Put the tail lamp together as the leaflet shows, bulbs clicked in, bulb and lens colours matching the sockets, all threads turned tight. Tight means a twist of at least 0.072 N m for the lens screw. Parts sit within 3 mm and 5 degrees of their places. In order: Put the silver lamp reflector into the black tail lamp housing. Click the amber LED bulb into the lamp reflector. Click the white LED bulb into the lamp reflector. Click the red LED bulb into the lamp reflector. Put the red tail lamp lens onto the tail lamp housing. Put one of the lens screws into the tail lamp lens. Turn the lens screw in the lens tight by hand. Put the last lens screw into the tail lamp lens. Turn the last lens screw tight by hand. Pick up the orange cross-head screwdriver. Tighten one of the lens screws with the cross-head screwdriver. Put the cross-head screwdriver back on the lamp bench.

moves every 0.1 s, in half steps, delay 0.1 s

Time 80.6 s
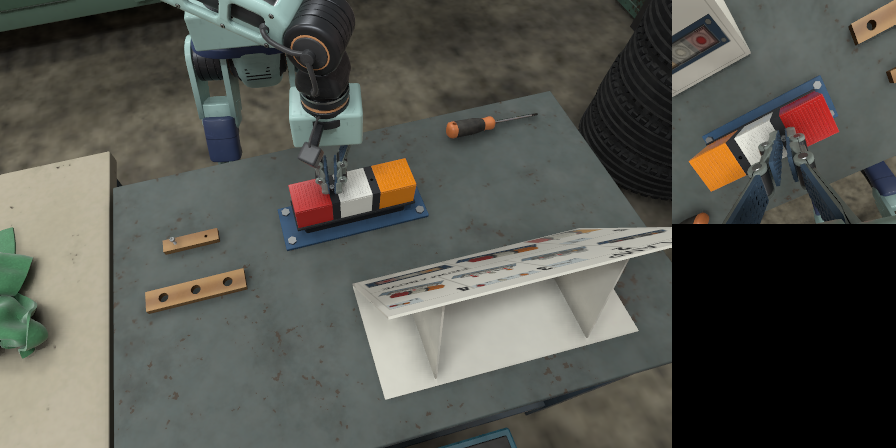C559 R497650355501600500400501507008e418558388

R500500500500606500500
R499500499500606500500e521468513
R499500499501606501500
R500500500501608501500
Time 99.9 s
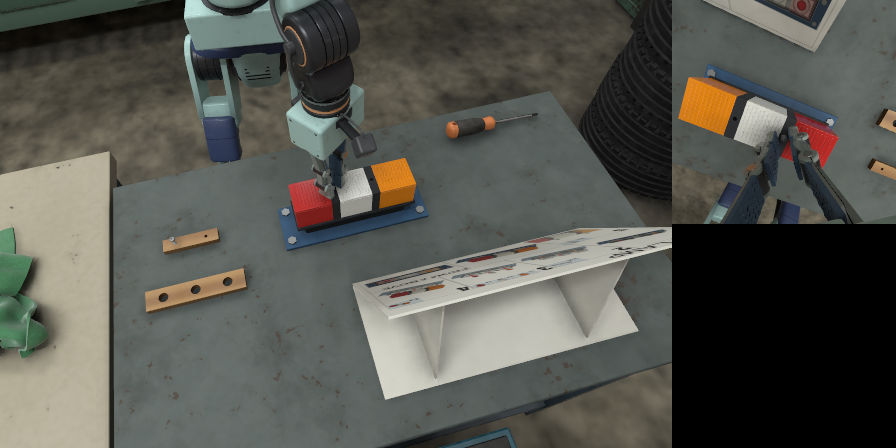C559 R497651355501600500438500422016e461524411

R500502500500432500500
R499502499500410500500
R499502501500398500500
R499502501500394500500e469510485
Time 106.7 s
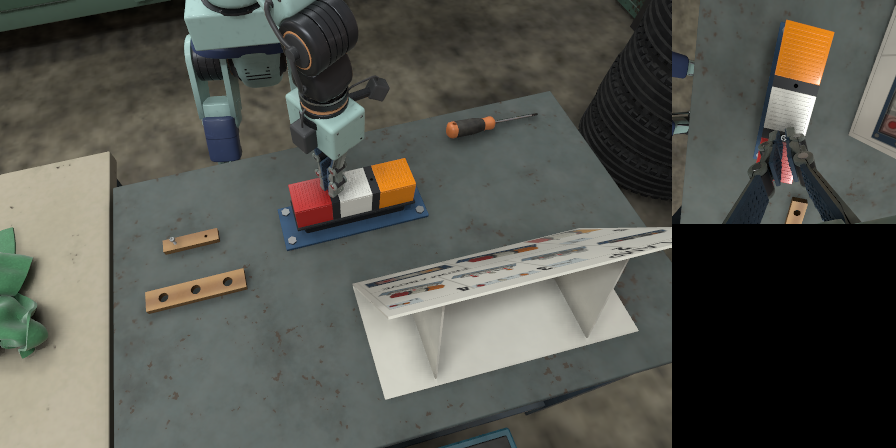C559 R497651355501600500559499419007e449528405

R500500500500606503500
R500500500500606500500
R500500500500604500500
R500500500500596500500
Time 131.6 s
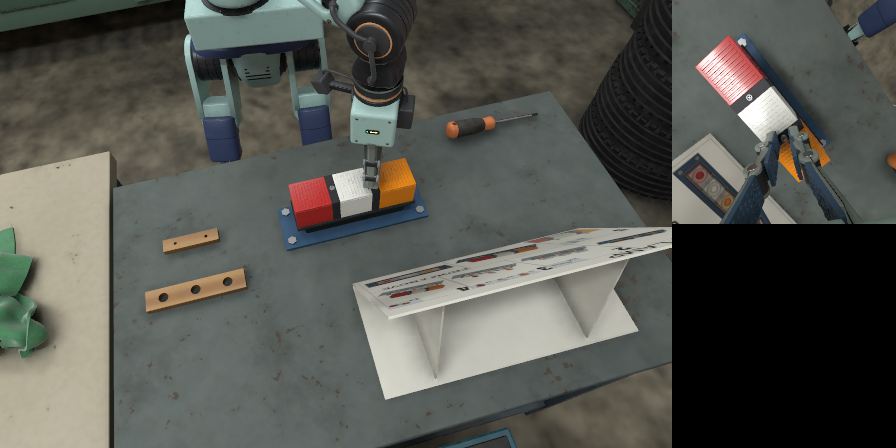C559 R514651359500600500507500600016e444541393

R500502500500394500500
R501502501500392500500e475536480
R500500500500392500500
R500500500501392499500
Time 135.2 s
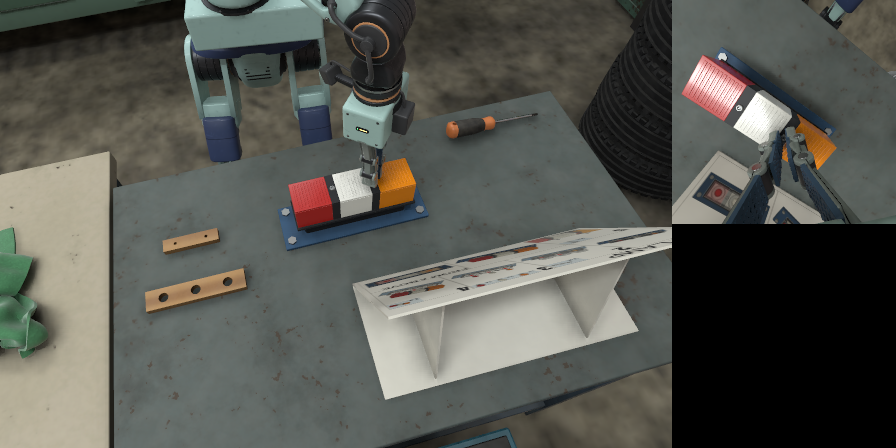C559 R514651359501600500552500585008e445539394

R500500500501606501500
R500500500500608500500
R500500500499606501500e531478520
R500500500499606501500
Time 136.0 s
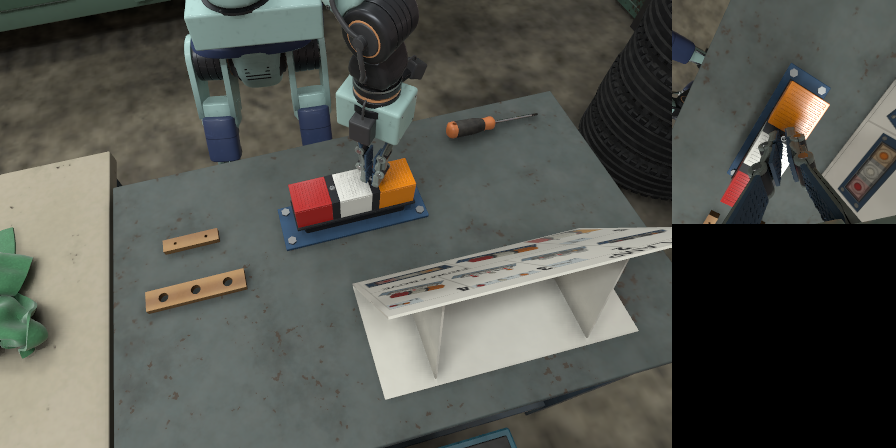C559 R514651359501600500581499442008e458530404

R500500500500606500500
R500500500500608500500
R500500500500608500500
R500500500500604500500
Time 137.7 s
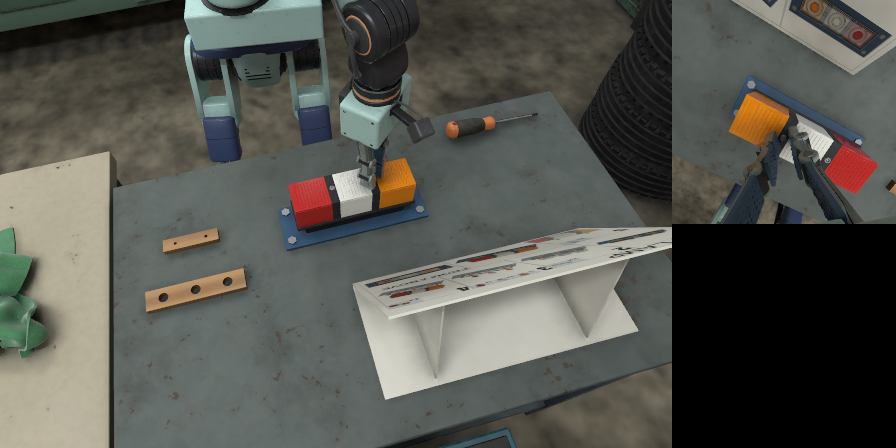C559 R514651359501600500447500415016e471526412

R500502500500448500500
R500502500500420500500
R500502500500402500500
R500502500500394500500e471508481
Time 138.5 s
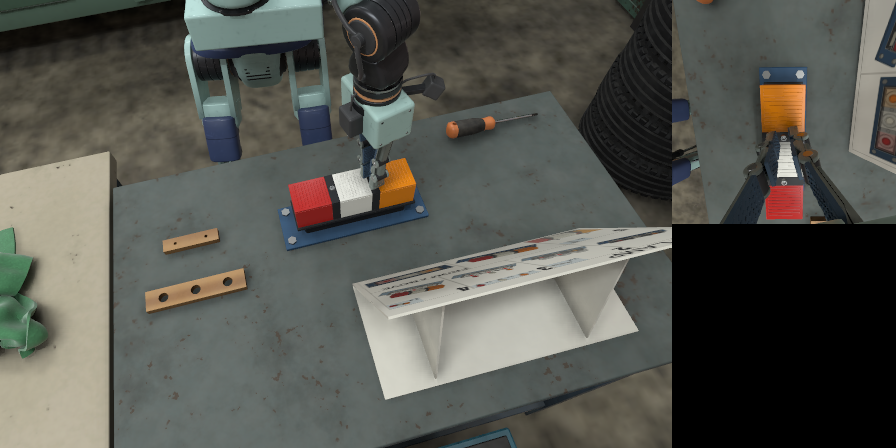C559 R514651359501600500556499417016e463528407

R499502499500392500500
R500502500501394501500
R500502500500392500500e468518475
R501502501500392500500
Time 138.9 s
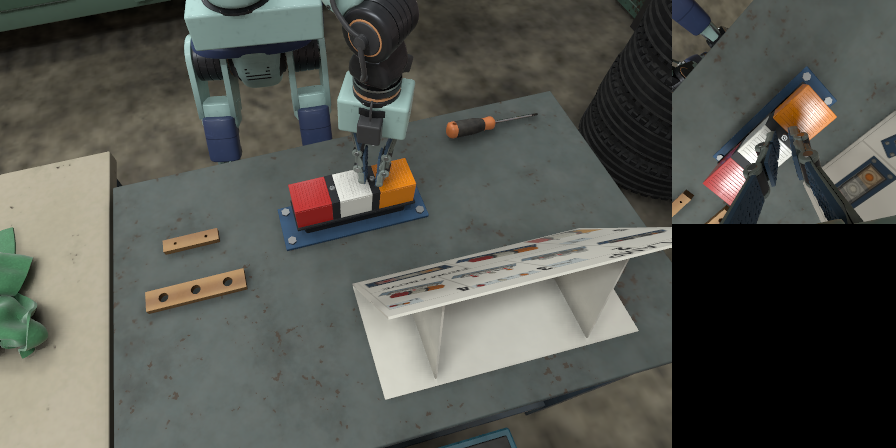C559 R514651359500600500599500485016e457531403

R500502500500394500500
R500502500501392501500e468526475
R499502501501392501500
R500502500500392500500
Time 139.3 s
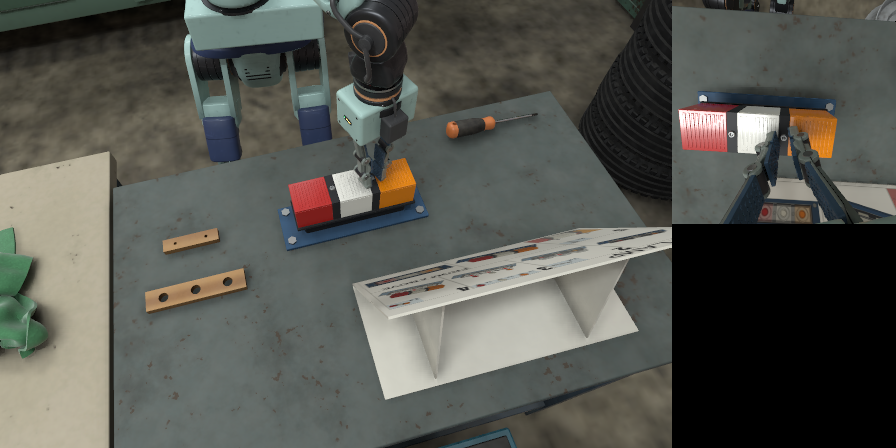C559 R515651359500600500578500562016e450535398

R500502500500394500500
R500502500500392500500e471530475
R500502500500392500500
R500502500500394500500
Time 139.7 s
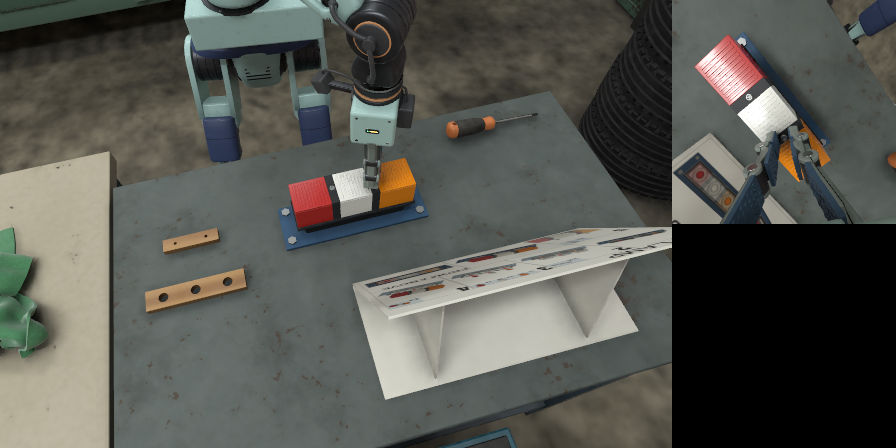C559 R514651359501600500507500600016e443541393

R500502500501392501500e475536477
R500502500501394501500
R500502500500394500500
R501502501500392500500e479536481
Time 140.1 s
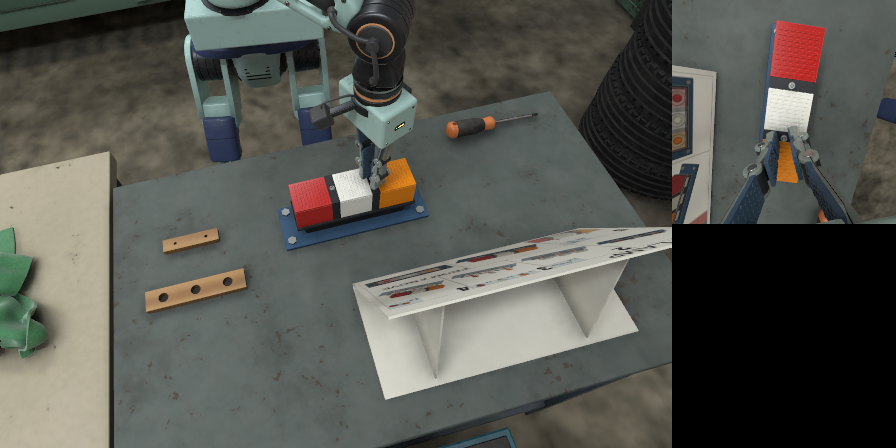C559 R514651359500600500432500573016e438548388

R501502501500392500500
R500502500500394500500
R500502500501392501500e483536483
R500502500501392501500
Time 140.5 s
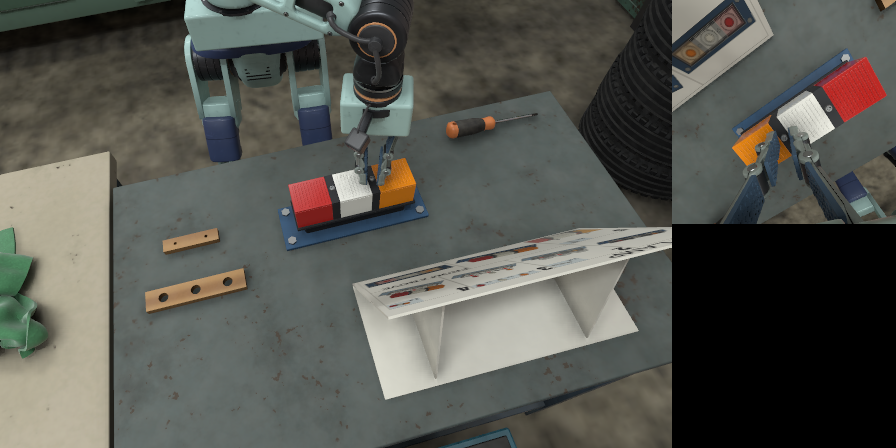C559 R514651359501600499400501500016e434555385

R500502500500394500500
R500502500500398500500e488534487
R500502500500410500500
R499502499500434500500
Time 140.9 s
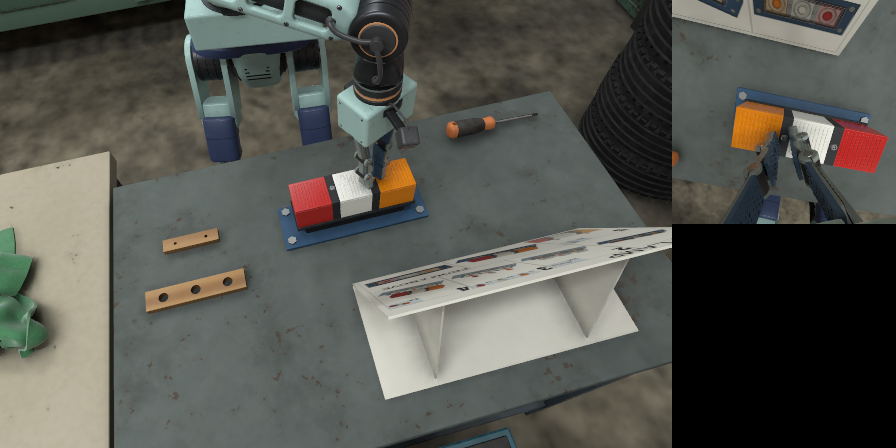C559 R514651359501600499431500428016e431562381

R499502501500470500500
R500502500500494500484
hold
hold
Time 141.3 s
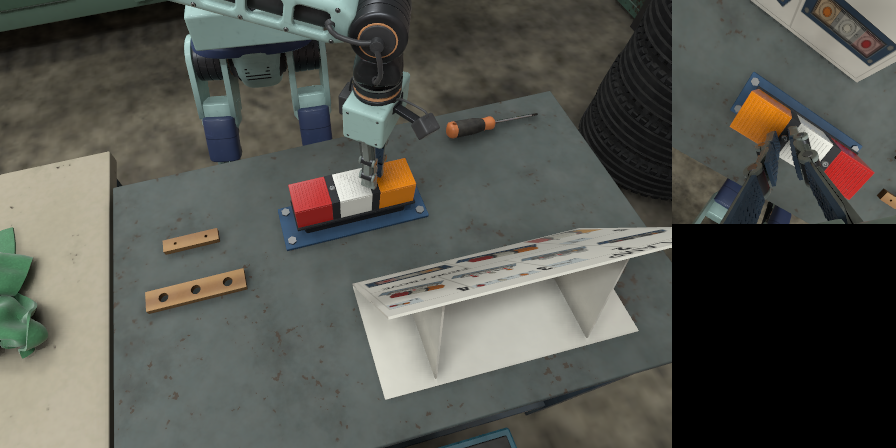C559 R514651359501600499455500411013e430565381

R500500500500500500500
hold
hold
R500500500500520500500
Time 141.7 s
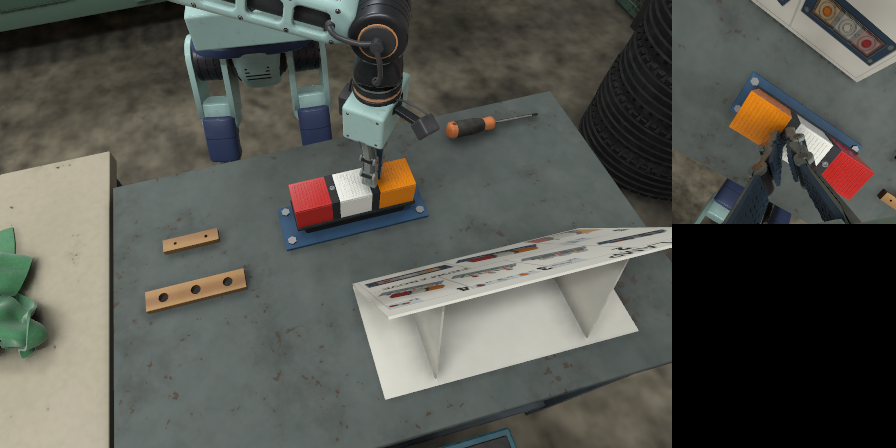C559 R514651359501600499455500411008e430565381

R500500500500552500500e506490503
R500500500500580500500
R500500500500596500500
R500500500500604500500e514470512
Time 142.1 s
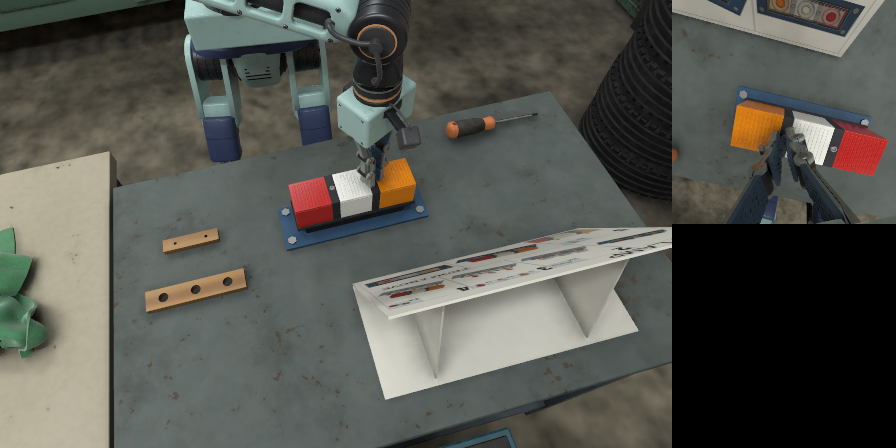C559 R514651359501600500420501439008e431562382

R500500500500608500500
R500500500500608500500e515468513
R500500500499608501500
R500500500500608500500
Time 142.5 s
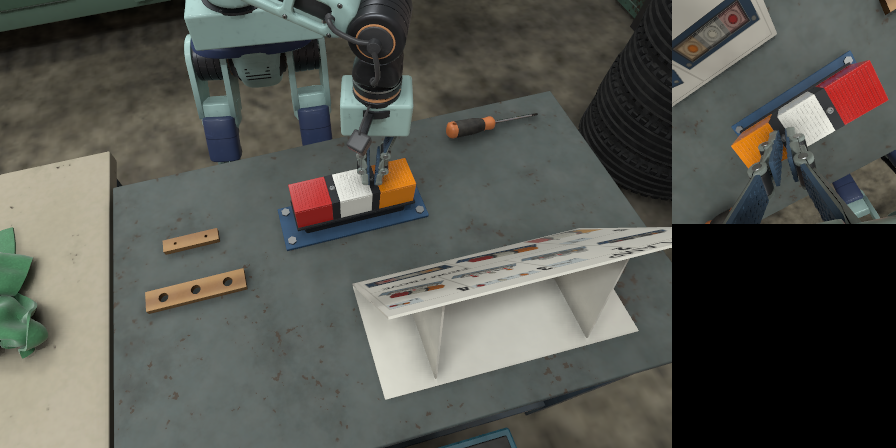C559 R514651359501600500401501517008e433555385

R500500500500606500500e518470516
R500500500500606500500
R500500500500608500500
R500500500500608500500e524470519
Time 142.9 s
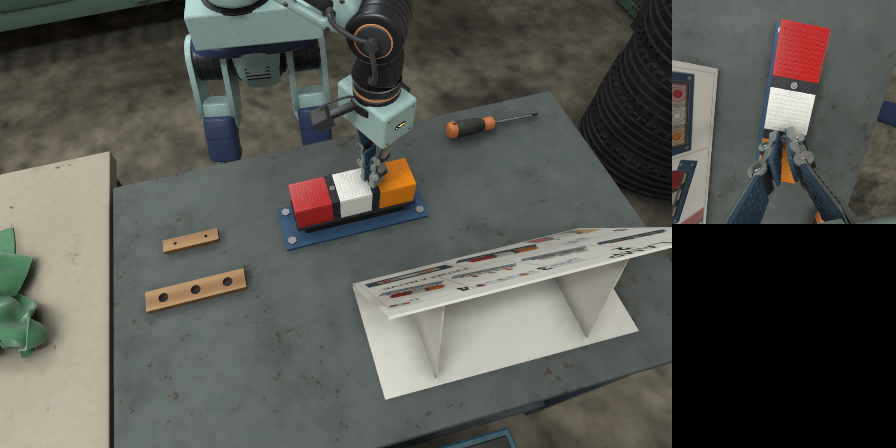C559 R514651359501600500445501584007e438547388

R500500500501606501500
R500500500500606500500
R500500500499608501500e528472520
R500500500499606501500
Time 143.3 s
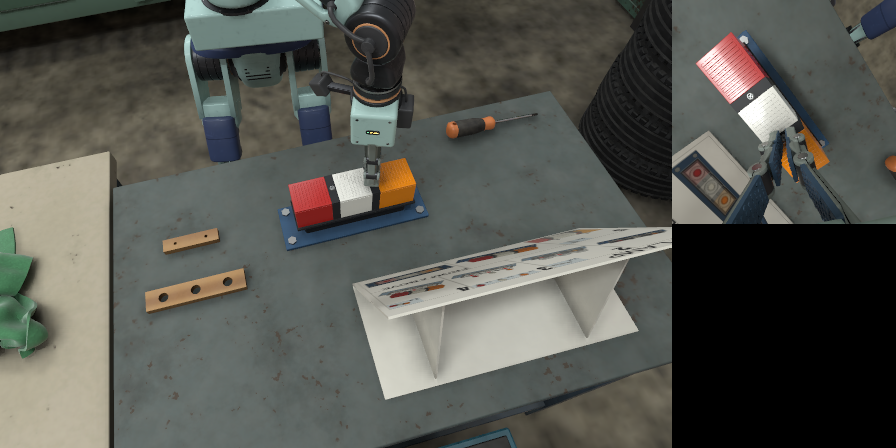C559 R514651359501600500524500597007e444540393

R500500500500606500500
R500500500500608500500
R500500500500608500500e529480522
R500500500500608500500
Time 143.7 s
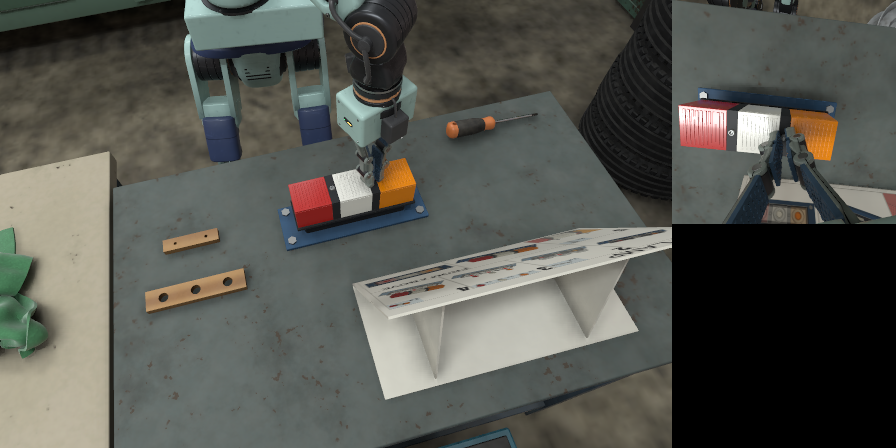C559 R514651359501600500587499549007e450535398

R500500500500606500500
R500500500499606501500e529484519
R500500500499608501500
R500500500500606500500
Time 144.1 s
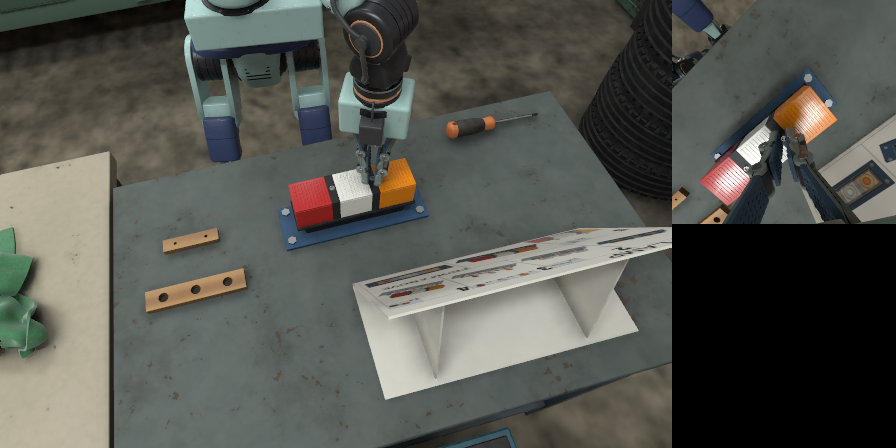C559 R514651359500600500595499469007e456531402

R500500500500608500500
R500500500500608500500
R500500500500608500500e527492516
R500500500499606501500
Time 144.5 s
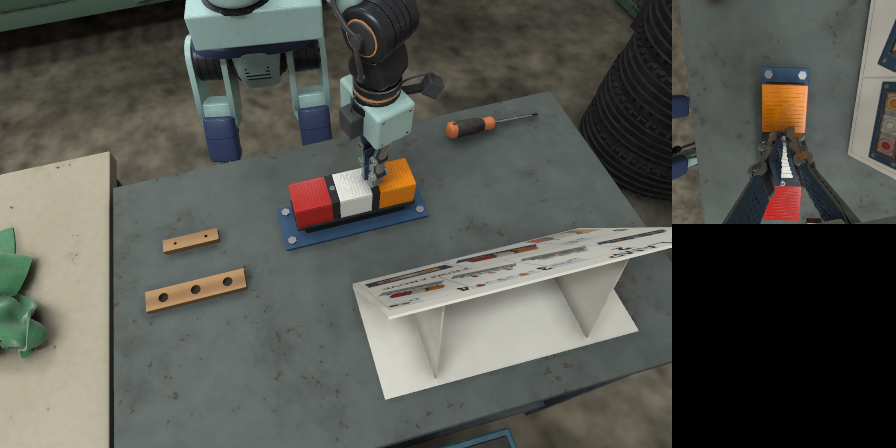C559 R514651359501600500542500409007e463528407

R500500500499606501500
R500500500500602500500
R499500499500590500500e518496510
R500500500500564500500
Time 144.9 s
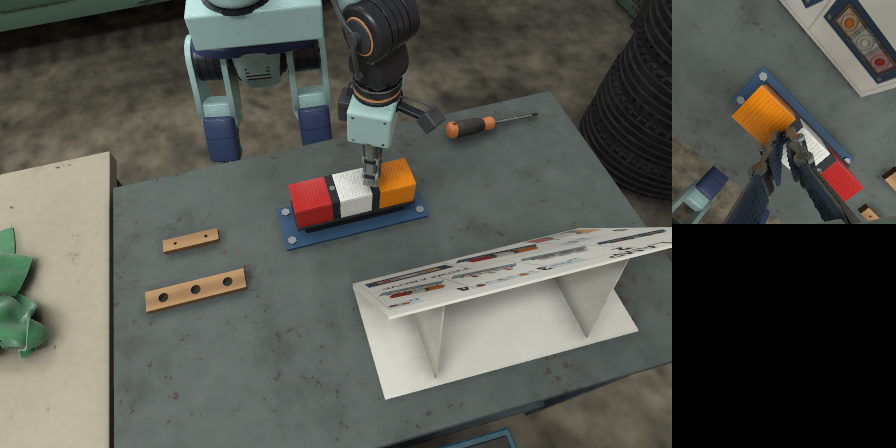C559 R514651359501600500465500406007e469526411

R500500500500530500500
hold
hold
R500500500500500500510
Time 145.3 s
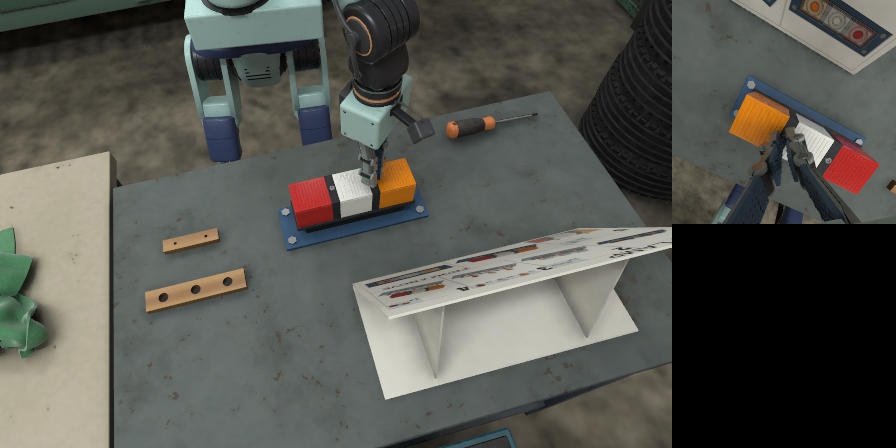C559 R514651359501600500446501416007e471526412

R500500500500500500508
hold
hold
R499502499500494500500
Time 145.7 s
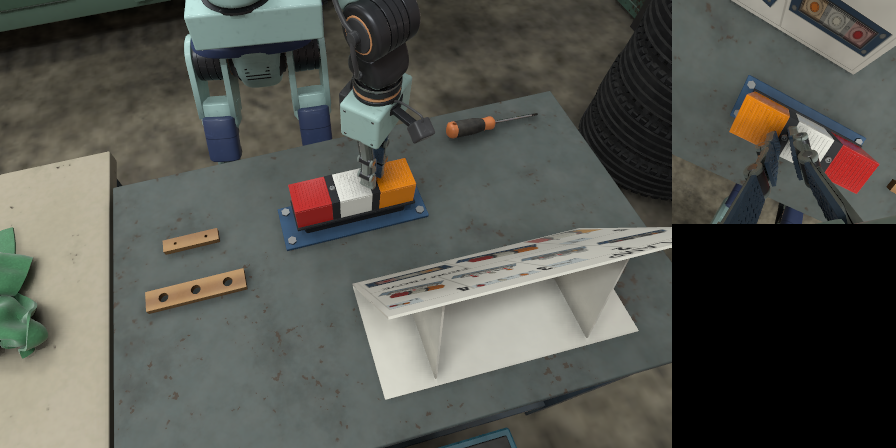C559 R514651359501600500446500416015e471526412

R499502499500464500500
R500502500500432500500
R500502500500408500500
R500502500500398500500e471508481
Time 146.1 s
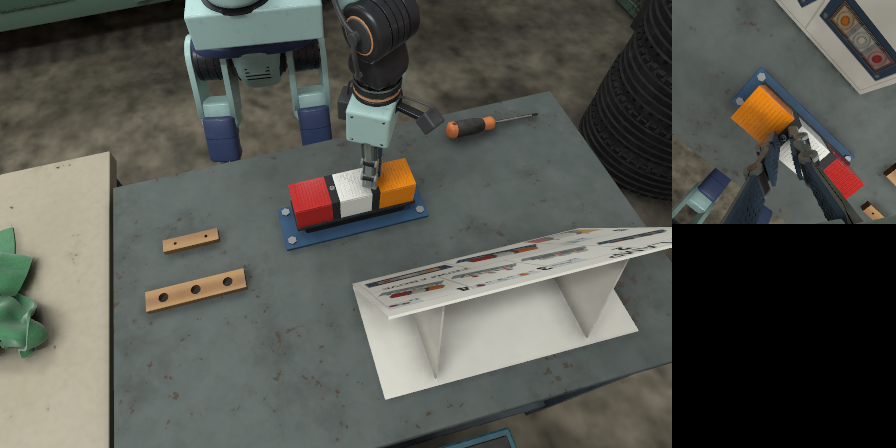C559 R514651359501600500479500402015e469526411

R500502500500394500500
R499502499500392500500
R500502500500392500500
R499502499500392500500e468512478
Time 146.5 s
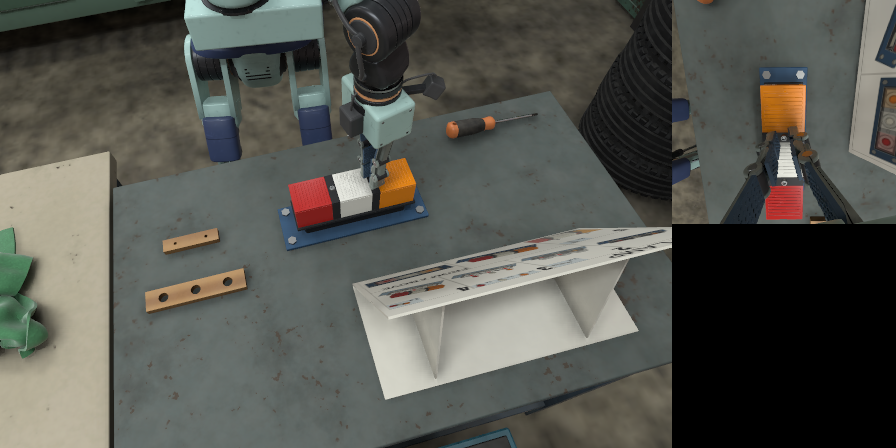C559 R515651359501600500557499418015e463528407

R499502499500394500500
R500502500501394501500
R500502500500394500500
R499502501501394499500e467520477
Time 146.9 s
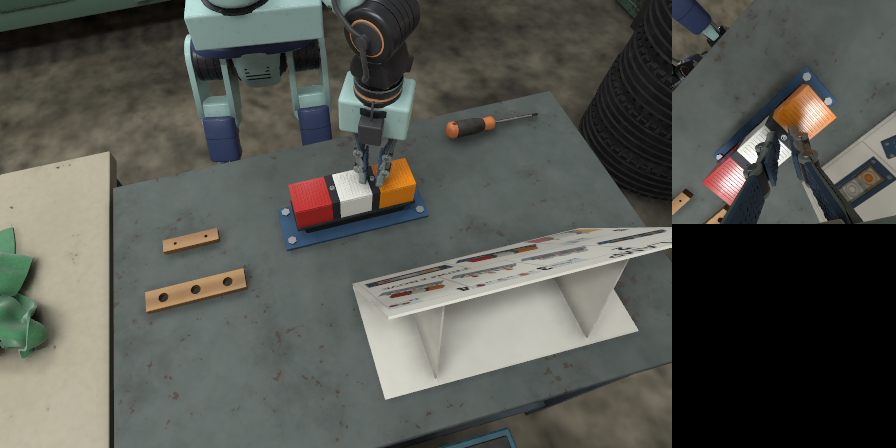C559 R515651359500600500599500486015e457531403

R499502501500392500500
R500502500500394500500
R501502501500394500500e469526474
R500502500500394500500
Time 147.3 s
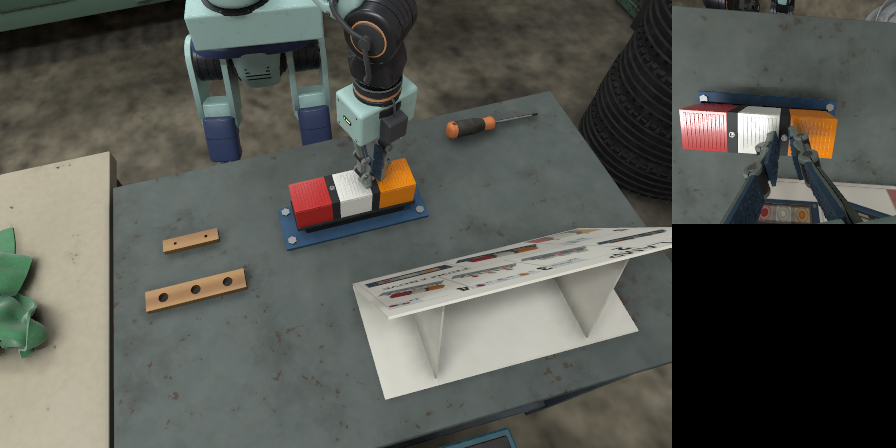C559 R514651359501600500578500563016e450534398

R499502499500392500500
R500502500501392501500e474530475
R500502500500394500500
R500502500500394500500
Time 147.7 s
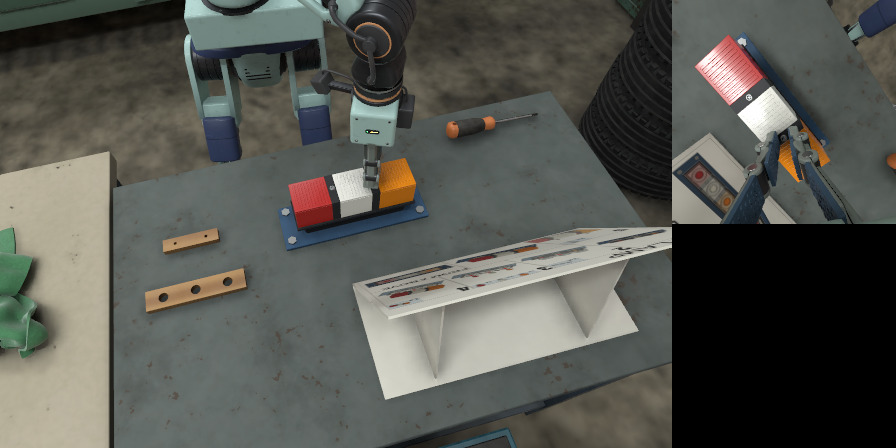C559 R514651359500600500507500600015e444541393

R501502501500392500500e475536477
R501502499500394500500
R500502500500392500500
R500502500500392500500e481536480
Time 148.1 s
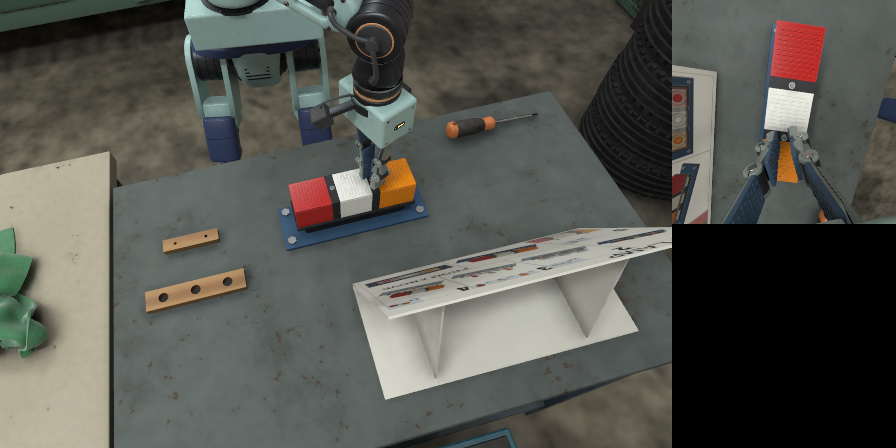C559 R514651359501600500432501573015e438547389

R500502500500392500500
R500502500500394500500
R500502500500394500500e485536484
R500502500500394500500
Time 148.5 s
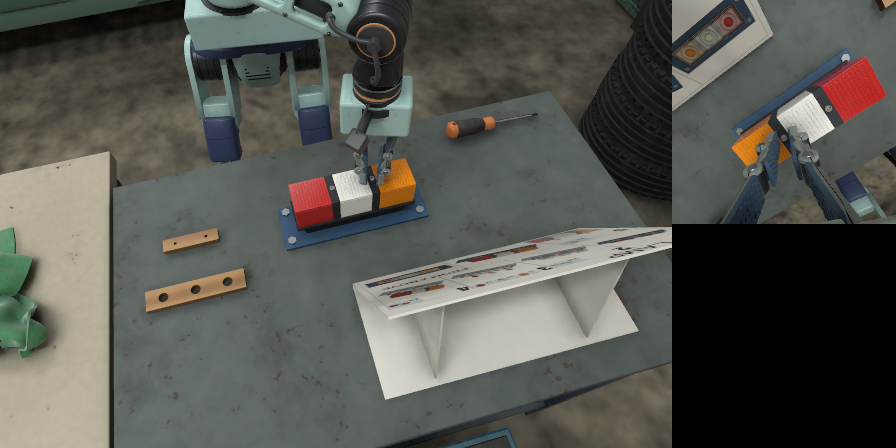C559 R514651359501600500400501500015e434554385

R500502500500394500500e488536484
R501502501500392500500
R500502500500402500500
R500502500500420500500e495524491
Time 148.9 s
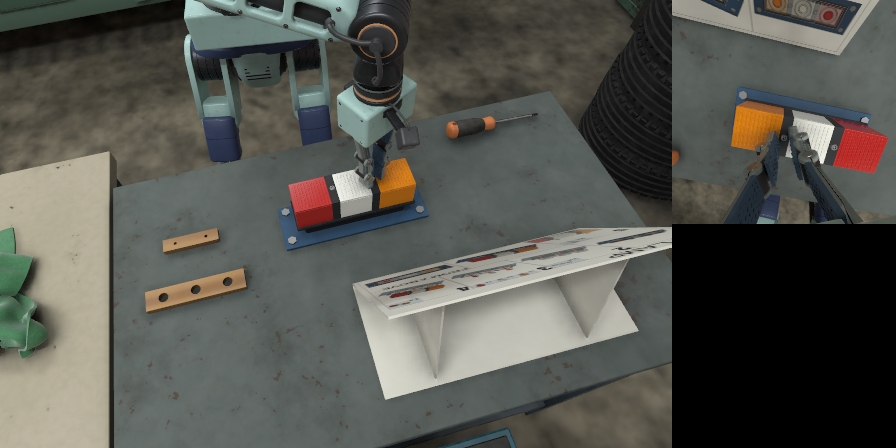C559 R514651359501600500431500428016e431562382

R500502500500454500500
R500502500500484500484
R500502500
hold
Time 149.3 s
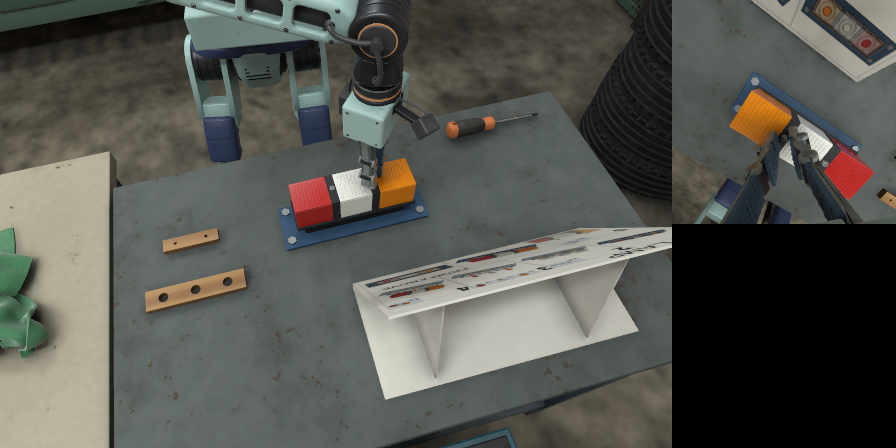C559 R514651359501600500455500411013e430565381

hold
hold
hold
R500500500500506500500
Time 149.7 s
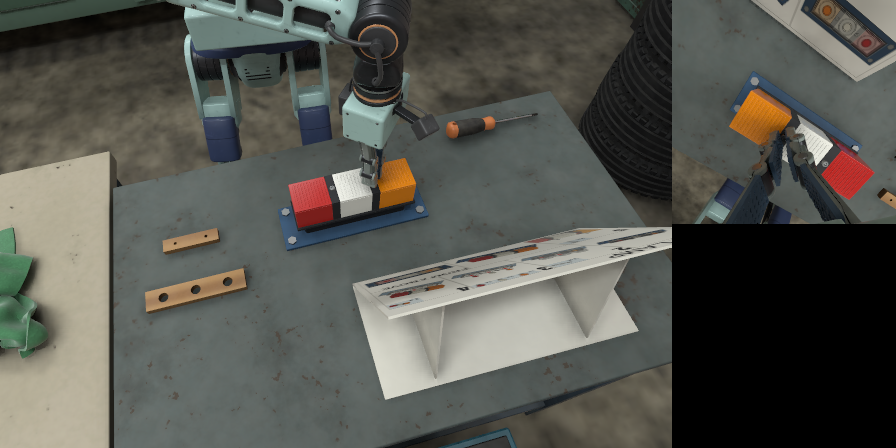C559 R514651359501600500455500411007e430565381

R500500500500534500500
R500500500500568500500e506484506
R500500500500592500500
R500500500500602500500
